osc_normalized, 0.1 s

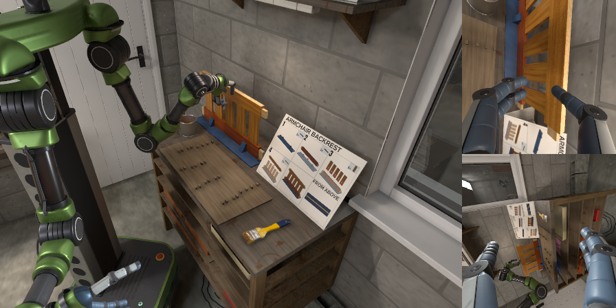R 402 -459 218, 65 67 -35, -29 -21 -93, 126, tips 0 -75 146, 12 74 147, -12 74 147. L 487 410 318, 20 63 -75, 60 52 60, 38, tips 0 29 145, 12 -27 147, -12 -27 147. Base. Camera 712 -810 901, -14 80 -59, 99 17 0

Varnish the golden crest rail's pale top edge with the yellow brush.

[0.000, 0.000, 0.000, 0.000, 0.000, 0.000, -1.00, 0.000, 0.000, 0.000, 0.000, 0.000, 0.000, 0.000, 0.000, 0.000, 0.056, -0.110, -0.037, 0.101, -0.078, -0.101, 0.40, 0.000, 0.000, 0.000, 0.000, 0.000, 0.000, 0.000, 0.000, 0.000, 0.000, 0.000, 0.000]
